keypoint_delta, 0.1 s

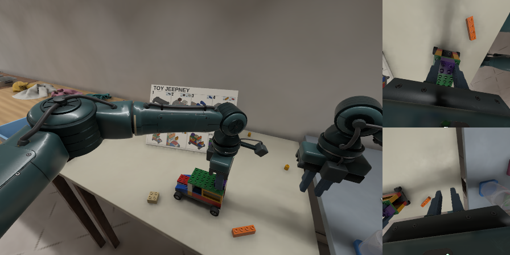R 305 340 250, 0 100 0, 91 0 -41, 21. L 89 377 304, 1 100 0, -42 0 -91, 30. Base. Camera 491, 0 53 85, 100 0 0

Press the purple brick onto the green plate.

R500500500 L500500500513500528488500473 B500500500
